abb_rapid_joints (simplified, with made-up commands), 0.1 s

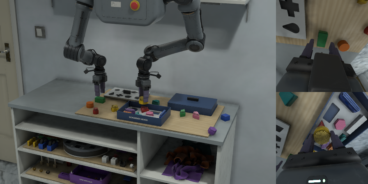R joints 37 8 -96 82 -63 -49 18, 234 23 104, 0 0 -100, -71 -71 0, 55. L joints -16 11 11 88 -41 -69 -61, 294 340 73, 0 0 -100, -100 3 0, 54. Torso joints 750. Base. Camera -1766 -760 928, 87 36 -34, 38 -92 1
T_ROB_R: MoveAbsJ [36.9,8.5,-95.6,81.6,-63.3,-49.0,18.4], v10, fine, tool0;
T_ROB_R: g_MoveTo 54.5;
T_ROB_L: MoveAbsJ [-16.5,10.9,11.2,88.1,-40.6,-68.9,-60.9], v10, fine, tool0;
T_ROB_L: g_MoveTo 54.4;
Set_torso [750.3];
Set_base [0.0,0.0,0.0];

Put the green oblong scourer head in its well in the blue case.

T_ROB_R: MoveAbsJ [36.0,0.8,-95.0,74.2,-63.9,-49.5,18.5], v400, fine, tool0;
T_ROB_R: g_MoveTo 45.0;
T_ROB_L: MoveAbsJ [-16.5,11.0,10.8,88.1,-40.3,-68.8,-60.9], v20, fine, tool0;
